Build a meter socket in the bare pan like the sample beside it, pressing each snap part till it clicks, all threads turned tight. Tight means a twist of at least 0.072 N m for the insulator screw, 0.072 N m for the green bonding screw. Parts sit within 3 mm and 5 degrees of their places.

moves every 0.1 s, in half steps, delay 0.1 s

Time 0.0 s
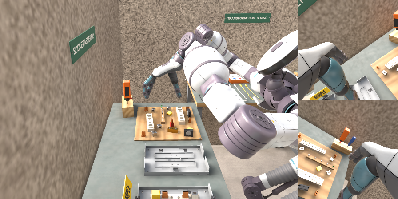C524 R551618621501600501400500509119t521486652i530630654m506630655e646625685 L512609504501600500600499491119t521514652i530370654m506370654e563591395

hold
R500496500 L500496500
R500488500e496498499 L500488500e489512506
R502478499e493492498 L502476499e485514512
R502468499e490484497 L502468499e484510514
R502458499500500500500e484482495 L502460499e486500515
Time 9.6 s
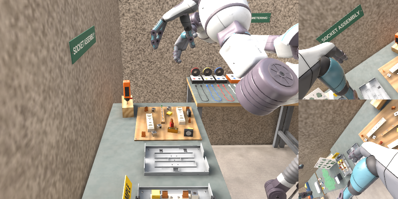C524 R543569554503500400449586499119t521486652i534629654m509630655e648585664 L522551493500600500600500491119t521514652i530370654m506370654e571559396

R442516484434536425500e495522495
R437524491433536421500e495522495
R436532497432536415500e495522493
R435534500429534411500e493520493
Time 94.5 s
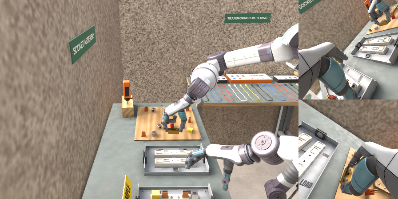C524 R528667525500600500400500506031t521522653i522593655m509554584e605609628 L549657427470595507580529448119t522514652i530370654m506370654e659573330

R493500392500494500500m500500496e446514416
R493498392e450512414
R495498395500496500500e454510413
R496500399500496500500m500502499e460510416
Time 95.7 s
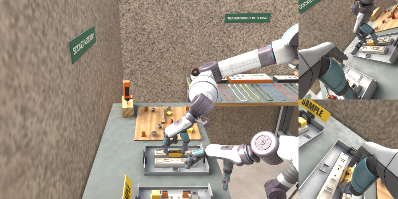C524 R526672485501600500400501499032t522522653i522593655m509556579e587615595 L549657427470595507580529448119t521514652i530370654m506370654e659573330

hold
hold
R500502502500498502500
R501506504499496504500
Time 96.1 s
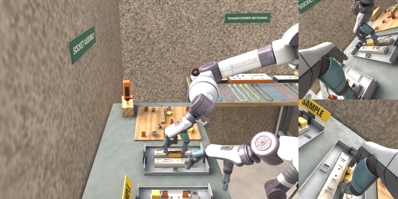C524 R526672484501600500400501499032t522522653i522593655m509556579e587616595 L549657427470595507580529448119t521514652i530370654m506370654e659573330

R501514504
R498518502500498502500
R498516500
R500510500
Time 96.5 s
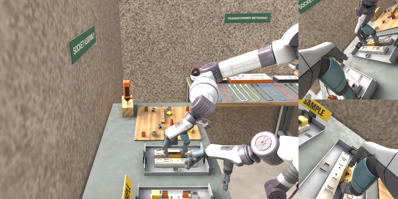C524 R526676485499600500400499497032t522522653i522593655m509556579e589617596 L549657427470595507580529448119t522514652i530370654m506370654e659573330

R500504500
R500502500
R500500500
hold
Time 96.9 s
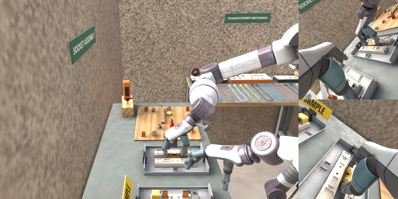C524 R526677485499600500400499497032t522522653i522593655m509556579e589618596 L549657427470595507580529448119t522514652i530370654m506370654e659573330

hold
R500500500
R500502500502502500500
R500504500
R500506498
R500508500
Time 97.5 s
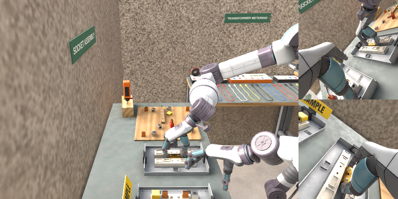C524 R526678485499600501400499498032t522522653i522593655m509556579e589618595 L549657427470595507580529448119t521514652i530370654m506370654e659573330

R500508500
R500506500
hold
hold
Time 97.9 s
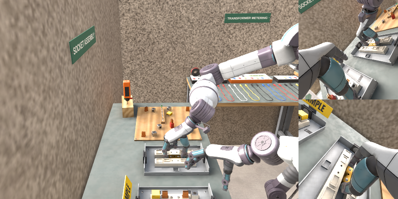C524 R526679485499600501400499498032t522522653i522593654m509556579e589619595 L549657427470595507580529448119t521514652i530370654m506370654e659573330

Rt501509499i501491499
Rt500503500i500497500
Rt500499500i500501500
hold
Rt500499500i500501500
Rt500499500
Rt500497500i500503500
Rt500495500i500506500m500499504
Rt500496500i500505500m500500507
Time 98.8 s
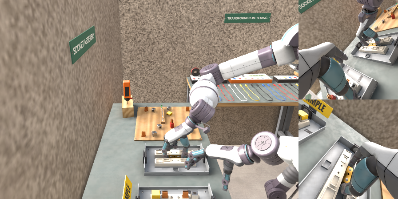C524 R526679485499600501400499498039t521518653i521597655m509556579e589619595 L549657427470595507580529448119t522514652i530370654m506370654e659573330

Rt500498500m500500507
Rm500500508
R500498500m500499506
R500496500m500499506
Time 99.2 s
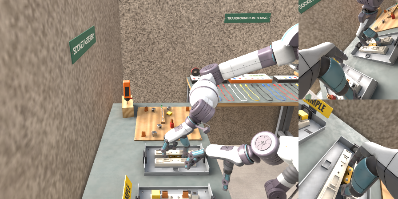C524 R526679485499600501400499498042t521515653i521600655m509555589e589619595 L549657427470595507580529448119t521514652i530370654m506370654e659573330

R500488500
R500480500e494486503
R500468500e491480504
R500458500e491476504
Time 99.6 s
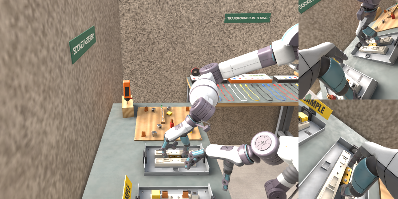C524 R526675485499600501400499498042t521515653i521600655m509554593e588617595 L549657427470595507580529448119t521514652i530370654m506370654e659573330

R500450500e491478504
R500448500e491476504
R500464500
R500480500
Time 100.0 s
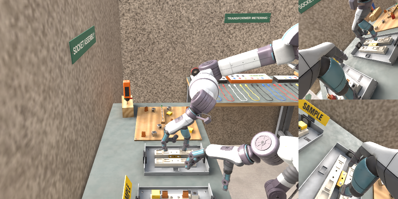C524 R526666485499600501400499498042t521515653i521600655m509554593e586612596 L549657427470595507580529448119t522514652i530370654m506370654e659573330

R500494500
hold
R500498500
hold
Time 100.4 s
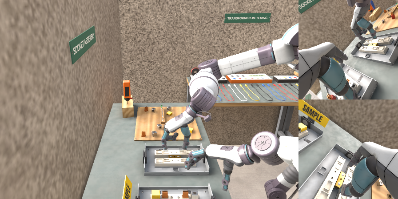C524 R526665485499600501400499498042t521515653i521600655m509554593e586612596 L549657427470595507580529448119t522514652i530370654m506370654e659573330

hold
hold
R497488531500498498500t500502500i500498500
R496476566500496498500t500506500i500495500
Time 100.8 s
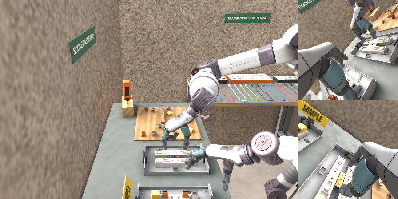C524 R526665485499600501400499498042t521515653i521600655m509554593e586612596 L549657427470595507580529448119t522514652i530370654m506370654e659573330

R494478601498496500500t500509500i500492500e535474591
R496492614498494500500t500511500i501490500e544476600
R493500621500494500500t500510500i501489500e553478602
R493500617500494498500t500509500i501488500e558480597
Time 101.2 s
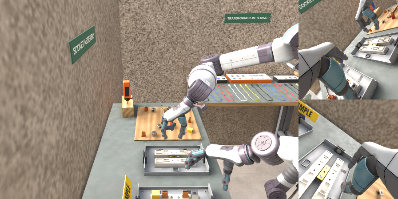C524 R525662505499600501400499494027t521525653i522591655m509554593e592608611 L549657427470595507580529448119t521514652i530370654m506370654e659573330

R492498615500494498500t500509500i501488500e561478593
R495500617500494498500t500509500i501493500e565476588
R493500619500494500500t500509500i501495500e566476584
R493498619500494500500t500503500i500497500e567474579
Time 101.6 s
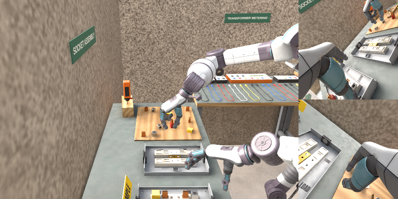C524 R524662531500600501401500489009t521537653i523579655m509554593e607603634 L549657427469595507580529448119t521514652i530370654m506370654e659572330

R493500619500494498500t500503500e568474573
R495500617500494498500t500502499i500496499e569472567
R493500617500494500500t500501500i500499500e568472561
R495502617500494500500t500502500i500498500e567474557
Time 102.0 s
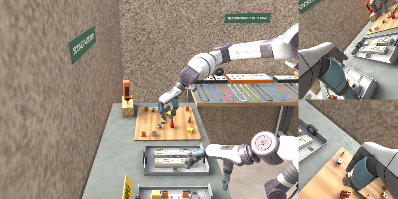C524 R523662554500600501401500485004t522540653i524575654m509554593e621597647 L549657427469595507580529448119t521514652i530370654m506370654e659572330

R493500619500494500500t501505499i501495499m500500498e564474551
R493498619500494498500t500501500i500501500m499500500e563472547
R495500619500494498500t500499500m500500501e560474540
R495500619498494498500e557476536
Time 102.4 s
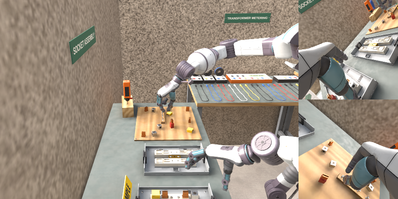C524 R522662575501600501402501481001t522543653i524573654m508554592e630593655 L549657427469595507580529448119t521514652i530370654m506370654e659573330

R495500617498494500500e552476531
R493500617500494500500
R493498617500494500500
R494504615500494500500
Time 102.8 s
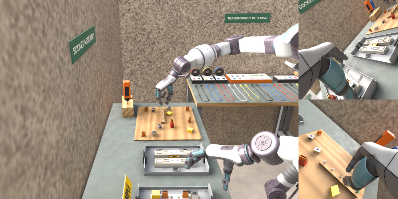C524 R520661601501600500403501476005t522540653i524576655m509554593e643588662 L549657427469595507580529448119t521514652i530370654m506370654e659573330

R497514594500496500500
R496524570500496500500
R497522539
R498512521
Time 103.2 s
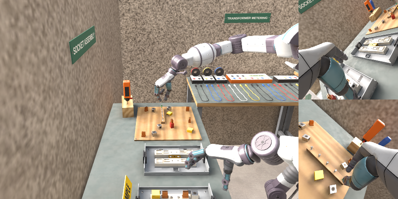C524 R520665617501600500404501474005t522540653i524576655m509554593e648588664 L549657427470595507580529448119t521514652i530370654m506370654e659573330

R499504504
R500502502
hold
hold
R495518495e491500497
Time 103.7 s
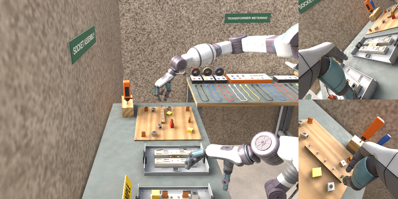C524 R520666617501600500404501474005t522540653i524576655m509554593e648588664 L549657427470595507580529448119t521514652i530370654m506370654e659573330

R492534491502500500500
R493540493
R495532497
R500528500500500502500
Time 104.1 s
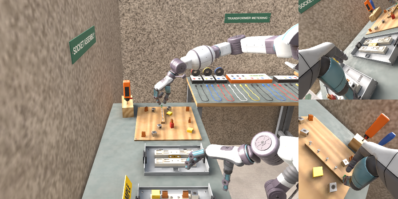C524 R518671616501600501404501474005t522540653i524576655m509554593e645590663 L549657427470595507580529448119t521514652i530370654m506370654e659573330

R502524500
R500514502
R498506500
hold
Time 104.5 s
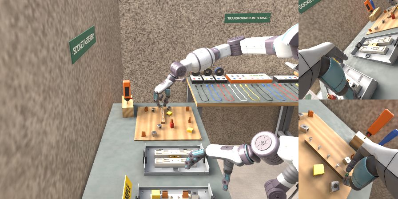C524 R519675616501600501404501474005t522540653i524576655m509554593e645591662 L549657427470595507580529448119t522514652i530370654m506370654e659573330

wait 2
Rt500501500i500499500
Rt500504500i501496500
hold
Rt499504500i500495500
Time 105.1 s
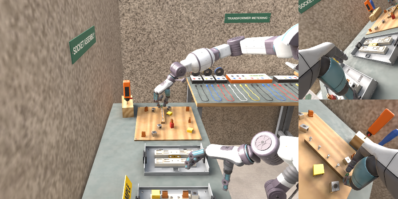C524 R518676616501600501404501474002t522542653i524574655m509554593e645591662 L549657427470595507580529448119t521514652i530370654m506370654e659573330

Rt500504500i500496500
Ri500495500
R500498500t500499500i500499500m500500499
R502484500i500500499m500500498
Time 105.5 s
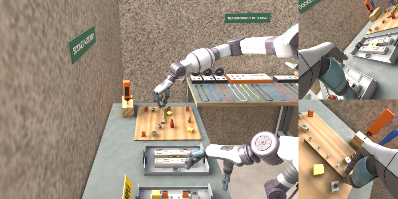C524 R518676616501600501404501474000t521545653i524571655m509554593e645591662 L549657427470595507580529448119t522514652i530370654m506370654e659573330

R502466498
R501446482500492500500t500503500i500498500
R503440459500484500500i500498500m500500499
R505456426500478500500e481488493
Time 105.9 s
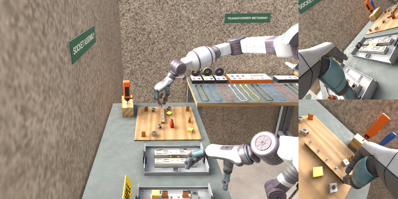C524 R518670615500600501404501472000t521543653i524571655m509555591e646590663 L549657427470595507580529448119t521514652i530370654m506370654e659573330

R507480401500474498500e469496487
R506496385500472498500e460506481
R507502383500472498500e457514477
R506500385500474500500e455514476
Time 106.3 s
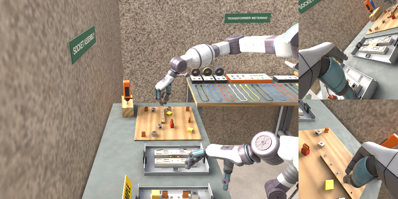C524 R520664595501600501411501454000t521545654i524571655m509555591e638589660 L549657427470595507580529448119t522514652i530370654m506370654e659573330

R508500385500472500500e453512474
R508502385500472500500e450514470
R506496385498472500500e447514467
R506498385498474498500e447514463
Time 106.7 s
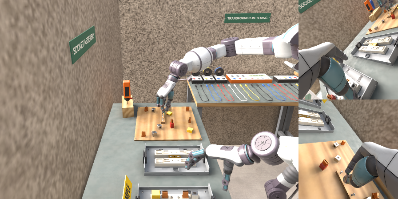C524 R521664575500600501420501440000t521545654i524571655m509555591e631591656 L549657427470595507580529448119t522514652i530370654m506370654e659573330

R508502385500474498500e444516459
R506500385500472500500e441514456
R508502385500472500500e440514452
R508500385498472500500e442514448
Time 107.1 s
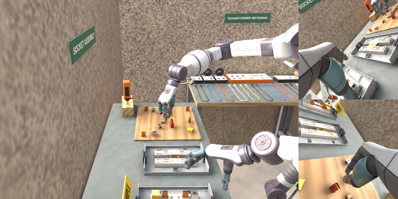C524 R522664549500600501435501424000t521545654i524571655m509555591e617595645 L549657427470595507580529448119t521514652i530370654m506370654e659573330

R506498385498472500500e441512444
R508502387500472500500
R508502385500474500500
R506498385500474500500
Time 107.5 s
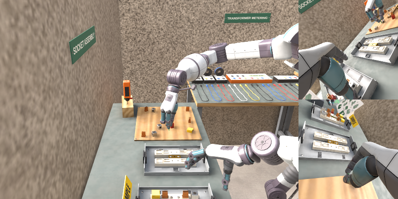C524 R524664526500600501450501413000t521545654i524571655m509555591e605598633 L549657427470595507580529448119t522514652i530370654m506370654e659573330

R508498385500472500500e440510426
R508498385500472500500e441506423
R508500385498474500500e445506420
R509504391500474500500
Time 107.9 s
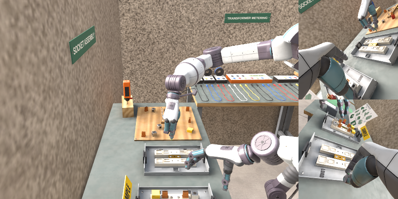C524 R525664506500600501465501406000t521545654i524571655m509555591e596599622 L549657427470595506580529448119t522514652i530370654m506370654e659573330

R507508401500476500500
R504518432500482500500
R504530465498490500500
R502528489
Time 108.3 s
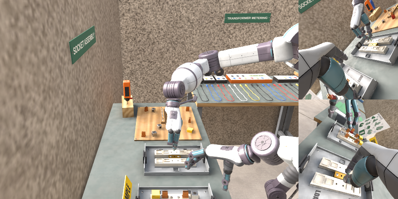C524 R526666486500600501481501402000t521545654i524571655m509555591e587602606 L549657427470595507580529448119t522514652i530370654m506370654e659573330

R500516498498498500500
hold
hold
hold
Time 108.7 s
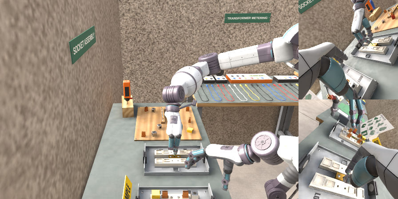C524 R526670485500600501483501401000t521545654i524571655m509555591e587604605 L549657427470595507580529448119t521514652i530370654m506370654e659573330

hold
hold
hold
hold
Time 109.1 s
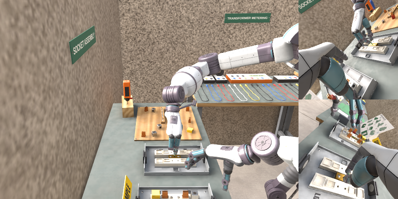C524 R526670485500600501483501401000t521545654i524571655m509555591e587604605 L549657427470595507580529448119t521514652i530370654m506370654e659573330

R500502498
R500504498
R502508498
R500508500
R500506500
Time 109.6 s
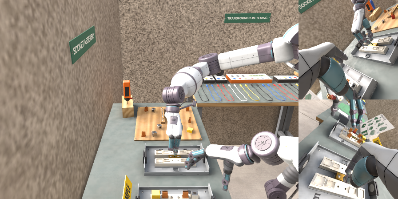C524 R526670485500600501483501401000t521545654i524571655m509555591e587605604 L549657427470595507580529448119t522514652i530370654m506370654e659573330

hold
hold
R500506500
R500514502
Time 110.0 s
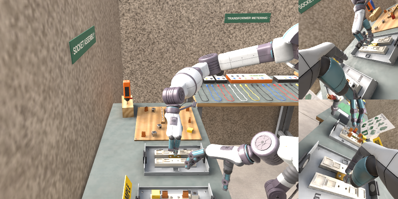C524 R526671485500600501483501401000t521545654i524571655m509555591e587605604 L549657427470595507580529448119t521514652i530370654m506370654e659573330

R502520502
R500520502e500502500
R500512502e498498500
Re500498500
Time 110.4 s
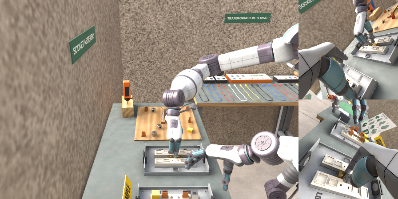C524 R526675485500600500483500401000t521545654i524570655m509555591e588607604 L549657427470595507580529448119t521514652i530370654m506370654e659573330

hold
hold
hold
hold
Ri500499500
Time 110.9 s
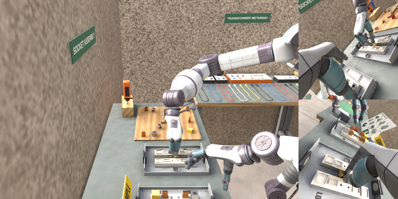C524 R527675485500600500483500401000t521545654i524570655m509555591e588606604 L549657427470595507580529448119t522514652i530370654m506370654e659573330

Rt500501500
Rt500499500i500501500
hold
Rt500499500i500502500
Rt500498500i500502500
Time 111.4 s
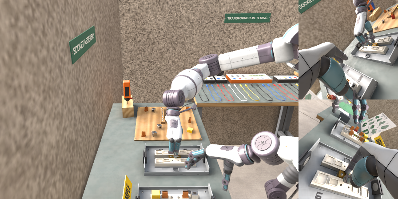C524 R527675485500600500483500401000t521544654i524571655m509555591e588606604 L549657427470595507580529448119t521514652i530370654m506370654e659573330

Rt500496500i499504500
Rt500494500i499507500
Rt500494500i499507500
Rt500494500i499506500
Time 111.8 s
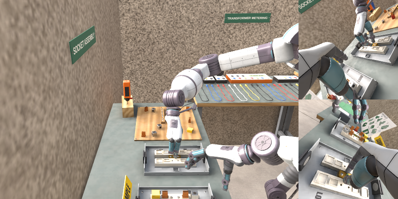C524 R527675485500600501483501401002t521541654i524573655m509555591e588606604 L549657427470595507580529448119t522514652i530370654m506370654e659573330

hold
hold
R500498500
R500490500t501500500i500501501
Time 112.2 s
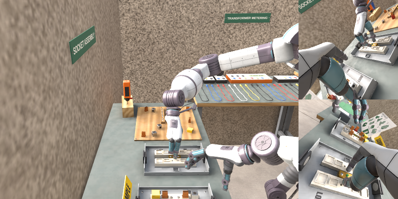C524 R527675485500600501483501401010t521536653i523578654m509555591e588606604 L549657427470595507580529448119t521514652i530370654m506370654e659573330

R500478500t501502500i500500501
R498454502t500503500i500497500m500500501
R498438511t500503500m500500502
R496442545t500503500
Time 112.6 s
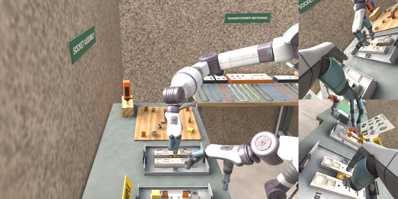C524 R526669485500600501483501401008t521538654i523578655m509555591e587605605 L549657427470595507580529448119t522514652i530370654m506370654e659573330

R493464585i500499500e523474559
R488484612e535482573
R487492618e541488570
R487500620502500498500e544496565
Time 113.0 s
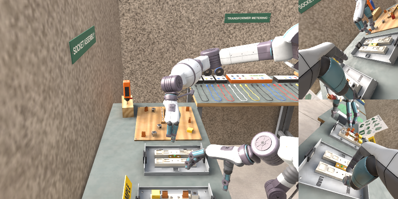C524 R524662505500600500483500401005t521540654i524576655m509555593e594599619 L549657427470595507580529448119t522514652i530370654m506370654e659573330

R487502618e544494561
R488504616e543494557
R486500616e544492555
R487498618e543492549
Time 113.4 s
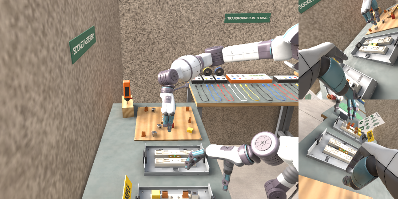C524 R522662525500600501483501401005t521540654i524576655m509555593e601599628 L549657427470595507580529448119t521514652i530370654m506370654e659573330

R487502618e543494545
R489502618e540494542
R489502618e537492538
R488500616e535492534
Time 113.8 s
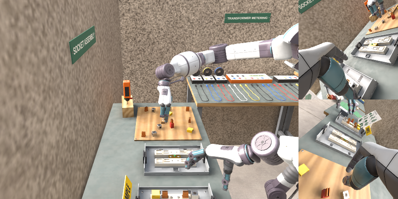C524 R520662549500600501483501401005t521540654i524576655m509555593e609597638 L549657427470595507580529448119t522514652i530370654m506370654e659573330

R486500612e530492529
R488514594
R492524569
R497522539502500498500
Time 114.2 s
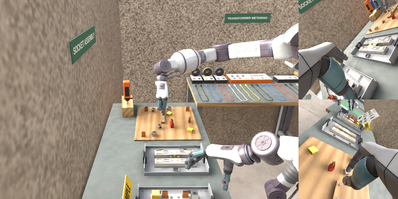C524 R518663570500600501483501401005t521540654i524576655m509555593e616596644 L549657427470595507580529448119t521514652i530370654m506370654e659573330

R498512521
hold
R498502502
hold
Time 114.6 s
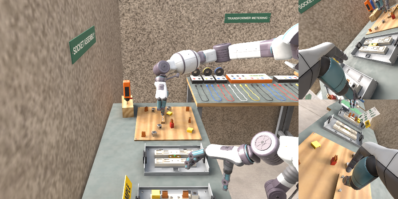C524 R517666574501600501483502401005t521540654i524576655m509555593e617598644 L549657427470595507580529448119t521514652i530370654m506370654e659573330

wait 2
R503518495498500500500
R504534491
R504542491
R499532496
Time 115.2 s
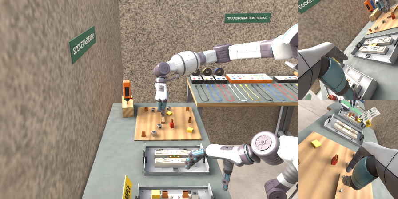C524 R518669573501600501483501401005t521540654i524576655m509555593e617599644 L549657427470595507580529448119t522514652i530370654m506370654e659573330

R500526500e500506498
R500524500e500504498
R500514500
R500508500
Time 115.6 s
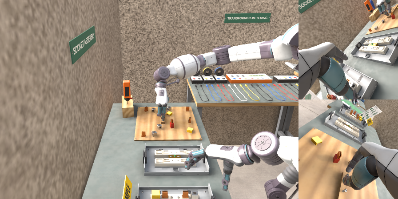C524 R518675573501600501483501401005t521540654i524576655m509555593e617601643 L549657427470595507580529448119t522514652i530370654m506370654e659573330

hold
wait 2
Rt500502500i500498500
Rt500506500i501495500
Ri501495500
